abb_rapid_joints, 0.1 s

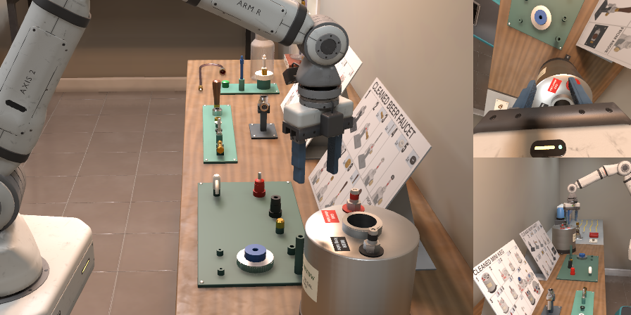R joints -14 22 94 0 63 67, 581 131 1060, 1 0 -100, 80 60 1, 60. Torso joints 489. Camera 546 -947 1556, -8 91 -40, 100 10 1
MoveAbsJ [-14.3,22.3,94.3,-0.3,62.8,67.2], vmax, fine, tool0;
g_MoveTo 59.9;
Set_torso [489.4];

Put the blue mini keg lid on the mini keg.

MoveAbsJ [-18.3,20.0,100.4,-0.2,58.9,47.6], vmax, fine, tool0;
